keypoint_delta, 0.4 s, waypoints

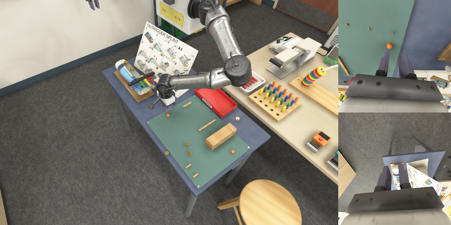R -445 585 1227, 0 100 0, 77 0 64, 20. L -20 855 677, 1 100 1, -57 0 82, 27. Base. Camera 927, 0 80 60, 100 1 0

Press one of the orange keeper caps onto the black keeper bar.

R500500500 L510516488497501499497500499 B500500500
